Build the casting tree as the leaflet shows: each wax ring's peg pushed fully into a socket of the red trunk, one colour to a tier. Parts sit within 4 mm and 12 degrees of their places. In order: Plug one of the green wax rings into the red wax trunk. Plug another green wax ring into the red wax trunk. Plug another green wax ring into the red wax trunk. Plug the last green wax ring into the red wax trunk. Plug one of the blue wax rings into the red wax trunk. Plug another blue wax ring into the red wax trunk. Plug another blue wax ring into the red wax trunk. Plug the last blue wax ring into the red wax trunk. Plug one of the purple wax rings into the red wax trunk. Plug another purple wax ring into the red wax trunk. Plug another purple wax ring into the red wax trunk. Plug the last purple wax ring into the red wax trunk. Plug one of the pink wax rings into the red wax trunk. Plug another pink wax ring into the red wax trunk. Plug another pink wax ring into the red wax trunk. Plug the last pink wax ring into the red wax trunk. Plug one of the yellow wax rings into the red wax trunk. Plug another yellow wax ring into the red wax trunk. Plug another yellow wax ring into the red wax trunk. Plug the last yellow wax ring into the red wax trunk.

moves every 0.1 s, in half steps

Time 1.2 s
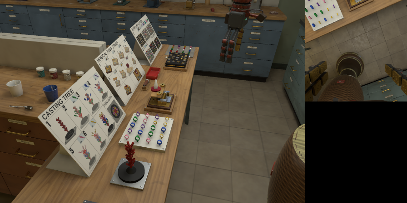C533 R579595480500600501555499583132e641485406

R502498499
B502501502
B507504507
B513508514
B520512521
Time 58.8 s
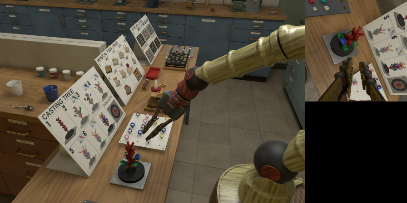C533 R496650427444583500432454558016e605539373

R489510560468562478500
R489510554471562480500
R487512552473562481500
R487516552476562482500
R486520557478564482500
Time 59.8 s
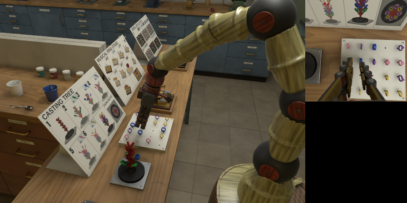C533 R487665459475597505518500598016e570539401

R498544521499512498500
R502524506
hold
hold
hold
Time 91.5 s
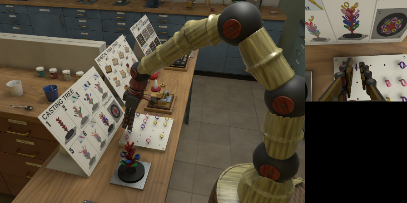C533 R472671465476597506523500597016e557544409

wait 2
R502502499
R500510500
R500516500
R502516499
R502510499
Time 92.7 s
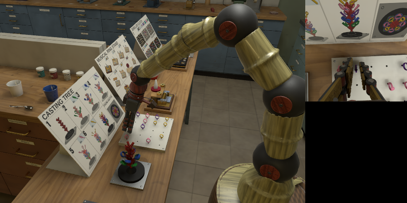C533 R472675465476597506523500597016e556546410

hold
hold
hold
hold
hold
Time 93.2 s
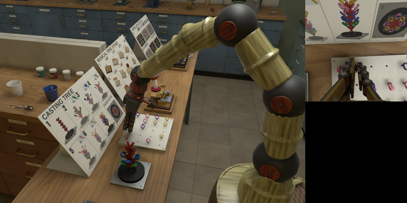C533 R472675465476597506523500597005e556546410

hold
hold
hold
hold
R501492497
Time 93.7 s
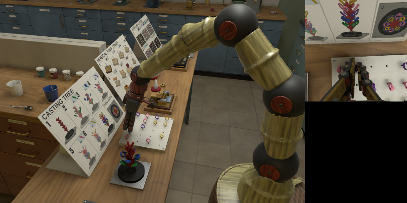C533 R472675465477597506523500597004e556546410

R501484497
R501468497
R506452494499502503500
R516432476495508506500
R529418458492516509500
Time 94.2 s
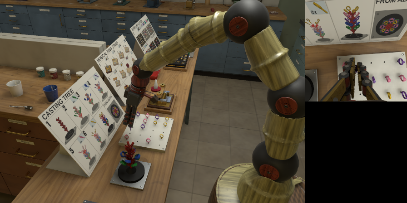C533 R474664462474596505527502596004e561542407

R543416435484530517500
R553424421475544527500
R555438414463556535500
R553448413455560537500
R549460407452558534500
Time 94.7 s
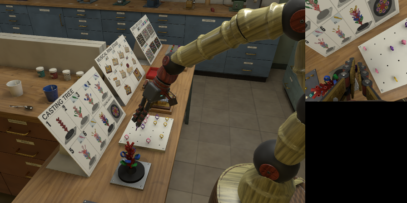C533 R487648442449586497559538571004e587534388

R545468402453552531500
R531486398461538523500
R516500403471524515500
R499518423481512508500
R490524449491506505500
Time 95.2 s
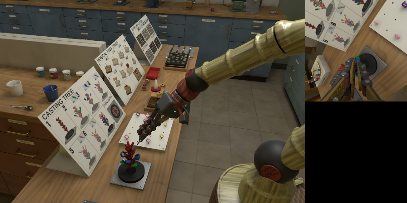C533 R491648419435576491566562542004e604536373

R487522473
R493512490
R499504498498500501500
hold
hold
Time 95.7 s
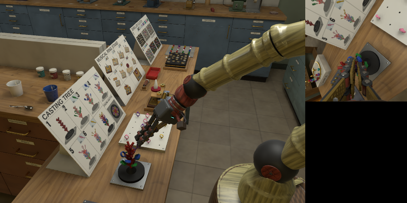C533 R490650416435575490566563541004e603536375

hold
hold
R501498504
hold
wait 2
R502498499
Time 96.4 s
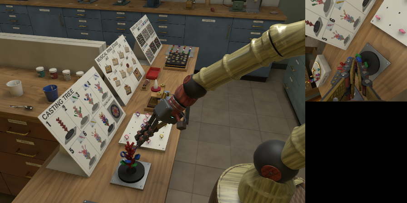C533 R490650417435575490566563541004e603536375

R501500497
R499502498
R497504499
R497504499
R499502498
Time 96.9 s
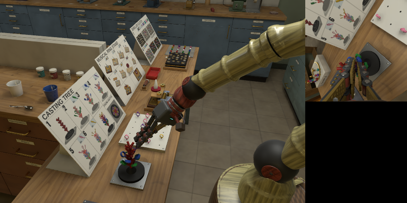C533 R489652416435575490566563541004e602537376

R499500498
hold
hold
hold
R500502500
R497506497
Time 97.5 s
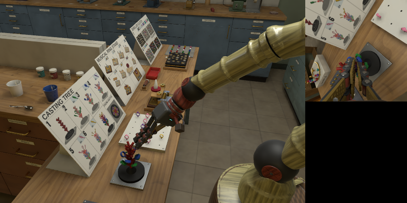C533 R488653416435575490566563541004e602537376

R495508497
R495506497
hold
hold
R502500499500500500510
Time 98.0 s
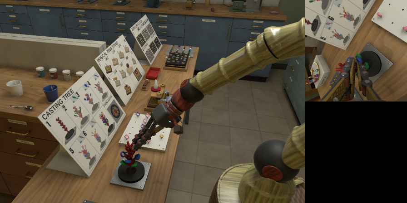C533 R487654415435575490566563541004e600537377

R503498501500500500509
hold
hold
hold
hold
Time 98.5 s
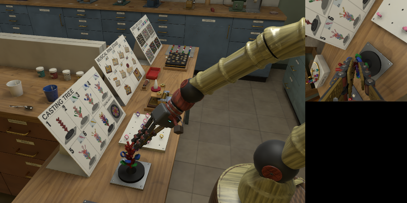C533 R487654415435575490566563541015e600537377

R502498499
hold
hold
R505494503
R510488505
R519474515
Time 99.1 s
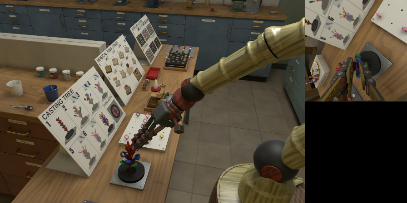C533 R488653415435575490566563541015e601537376

R525464528502498499500
R527462554507492496500
R523472581514486491500
R512488605524476484500
R500504615535466479500
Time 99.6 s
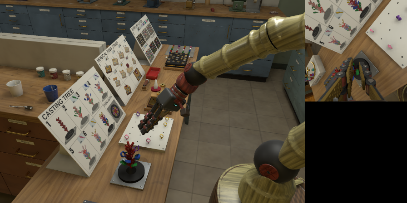C533 R494646431440579492565555553015e598535377

R491516614542454472500
R487524607546446467500
R484534603544442466500
R481542600539444465500
R481556596531454472500
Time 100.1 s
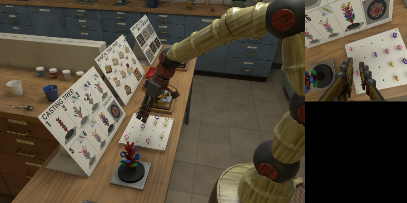C533 R490654459466594501540514591015e578536396

R483564587523466478500
R492568563513480488500
R495560539508490493500
R499540517
R499520504
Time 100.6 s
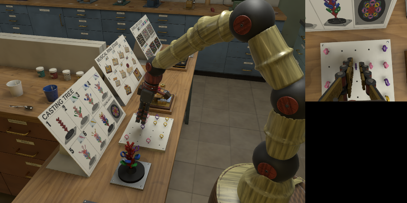C533 R487670473477597505524500597015e565543410

R501506497
hold
hold
R501498497500498500500
hold
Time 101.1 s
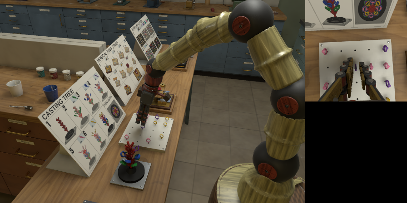C533 R487671473476597506523500597015e565543410

hold
hold
hold
R501496497
R501494496
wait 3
R501504497
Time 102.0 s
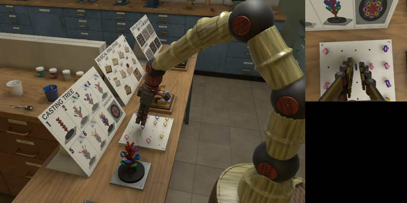C533 R487671473476597506523500597015e565543410

R501510497
R501516497
R502516499
R502510499
R501504497
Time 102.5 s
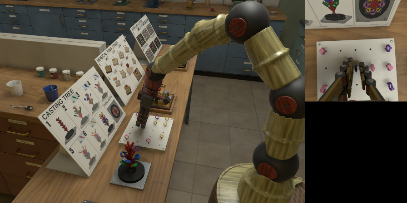C533 R487675473476597506523500597015e563544411

R501498497
hold
R502496499500502500485
hold
hold
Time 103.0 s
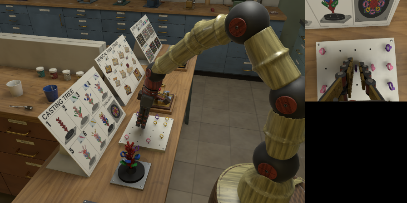C533 R487675473477597506524500597012e563544412

hold
hold
hold
hold
hold
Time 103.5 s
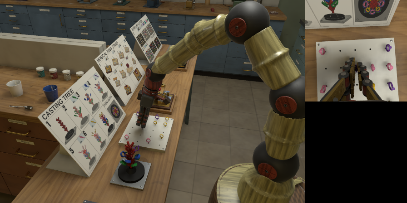C533 R487675473477597506524500597005e563544412

hold
hold
R501490497
R501482497
R501464496500498500500
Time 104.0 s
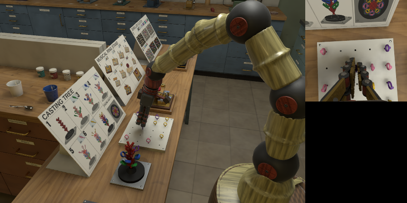C533 R487674473477597506524500597004e564544411

R498448488499496498500
R490430468495492497500
R481420445487486493500
R469418426476472489500
R461426416464458484500
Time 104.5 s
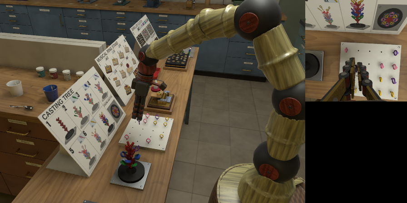C533 R482655461483598492509509599004e566540406

R458440410451446484500
R458450410441440487500
R460462404437442492500
R464472396439448498500
R474488389452460500500
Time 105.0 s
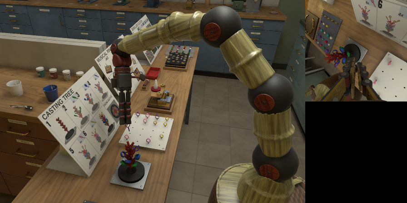C533 R471645437506583445467554578004e548548416

R487502389465474502500
R499516408480486502500
R508522437488494502500
R510520465
R508514485
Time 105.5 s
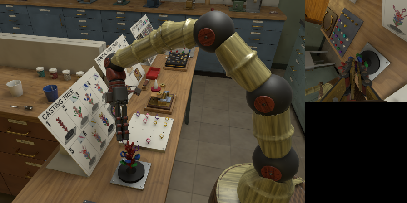C533 R471650419512576436460563567004e543551414

R505506494
hold
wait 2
R502498499
R503500497
R503502495
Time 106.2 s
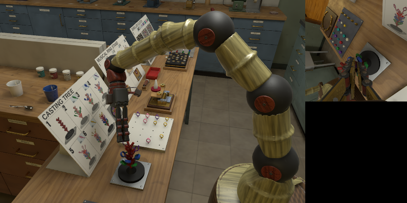C533 R472651419511576436460563567004e543551414

R505504494
R505504494
R505502496
R503500497
hold
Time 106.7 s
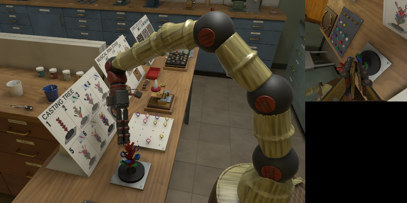C533 R472652418511576436460563567004e543551414

hold
R503502495
R506506492
R506508492
R506506492
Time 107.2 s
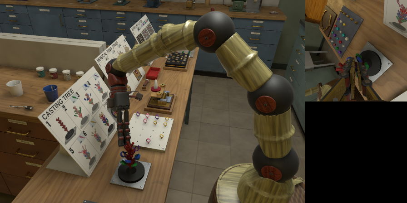C533 R473654417511576436460563567004e543551413

hold
hold
R503500497500500500510
R502498499500500500509
hold
hold
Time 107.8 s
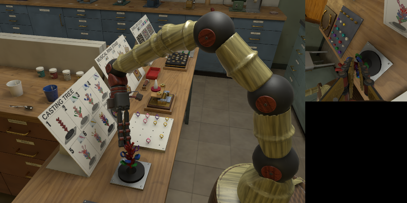C533 R473654417511576436460563567013e543551413

hold
hold
hold
hold
R500492500
R498486507
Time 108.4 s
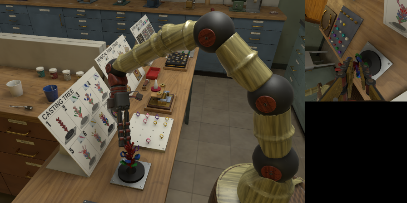C533 R473654417511576436460563567015e543551413

R494474523
R494464542502502499500
R502462568506506500500
R516470591513508500500
R533486607523516499500
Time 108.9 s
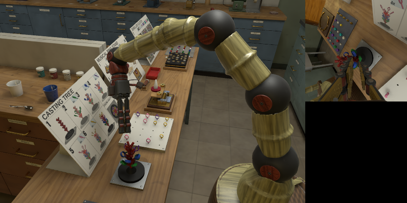C533 R473647431509578439462560571015e545551417

R546502609531524499500
R557516604542536500500
R560526599549544502500
R560532592552550505500
R560540592553552509500
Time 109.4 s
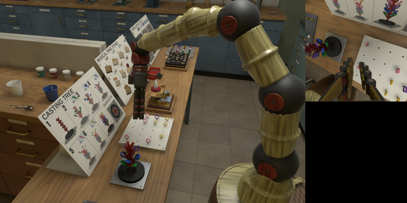C533 R486651458493595469490531595015e560543414

R558544593548548512500
R557548596540540513500
R555550596529532512500
R550550593521522508500
R543544579514514506500
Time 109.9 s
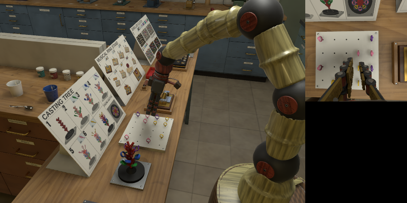C533 R500664483478597502520503598015e570542412

R533536559
R520524531504504501500
R507516510
hold
hold
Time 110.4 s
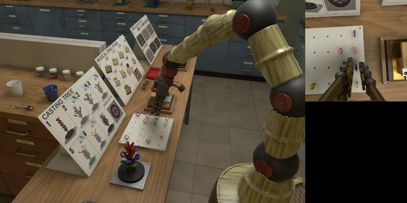C533 R504671491477597506524500597015e570544417

hold
R504498499
hold
R501504497
R501510497503500501500
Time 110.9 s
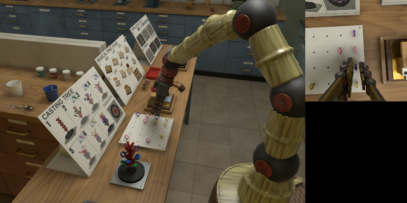C533 R504671492477597506524499597015e570544417

R501514497
R503514497
R501510497
R501506497
hold
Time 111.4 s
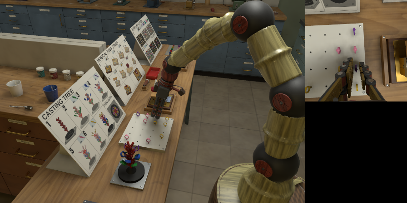C533 R504675491476597507524499597015e569545418

hold
R501496497500500500485
hold
hold
hold
hold
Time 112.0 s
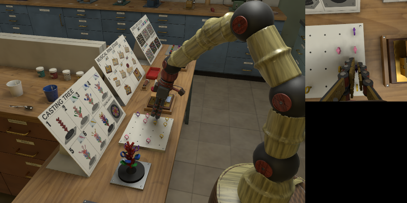C533 R504675491476597507524499597006e569545418

hold
hold
hold
hold
hold
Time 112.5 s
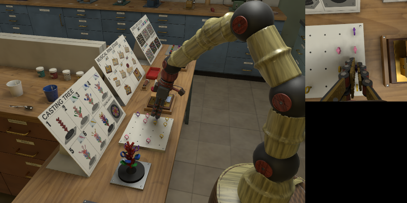C533 R504675491476597507524499597004e569545418

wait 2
R502492499
R501484497
R501468497
R500454492
R490436474501502497500
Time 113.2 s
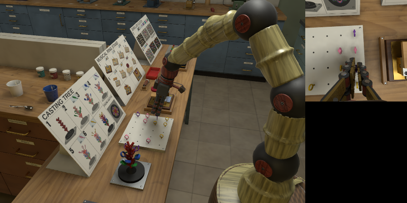C533 R504671491476597507524499597004e570544416

R479424452503504495500
R466422429506508492500
R456426413507514489500
R451438408508518485500
R450446411512522484500
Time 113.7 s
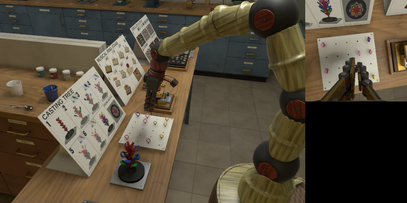C533 R495652473485598515533491594004e574537400

R451456415515526481500
R451458415517530480500
R448460413521532479500
R447466410525534480500
R441468403531536478500
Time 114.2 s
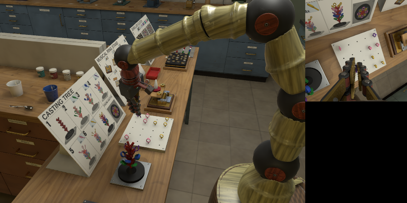C533 R481642451508594533552468579004e566537392

R438470395533538479500
R439478389534536481500
R446488387531530484500
R458502385526524488500
R471516385520518492500
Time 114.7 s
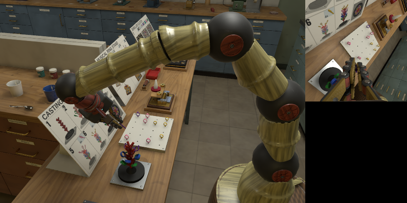C533 R466637422533579552564441549004e542546383

R489536397515512493500
R506550410509508495500
R517552440503506497500
R519542467
R516528491498502501500
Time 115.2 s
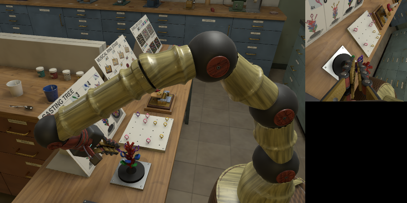C533 R466648402539573556565435539004e533552374

R513516500
hold
hold
hold
hold
hold
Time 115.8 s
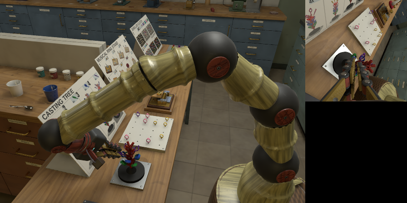C533 R467651402539573556566435539004e533552374

R504498505
hold
hold
hold
R505496503
R506498505
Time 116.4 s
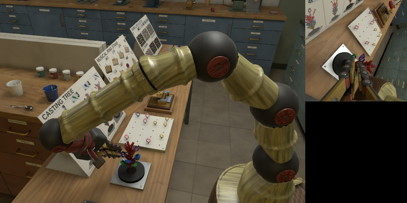C533 R468651403539573556566435539004e533552374

R506500505
R506502505
R508502504
R508502504
hold
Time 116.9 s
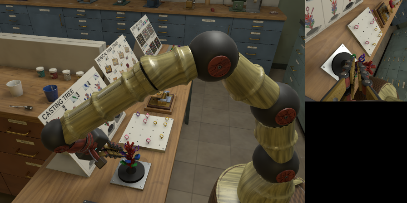C533 R469652403539573556566435539004e534552375

hold
hold
R508502504
R510506505
R511508507
R508506506
